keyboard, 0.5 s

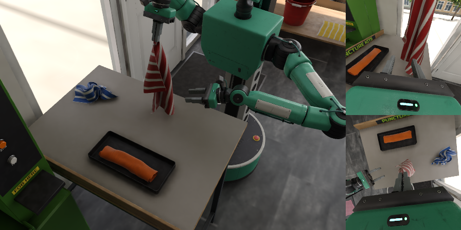R -65 681 1005, -17 94 -29, -86 0 50, 3. L 73 904 914, -93 27 26, 29 7 95, 47. Base. Camera 1941, 0 75 66, 100 0 0

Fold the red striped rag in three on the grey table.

R> z2 L> a47 r26 w21 k2 q8 j1
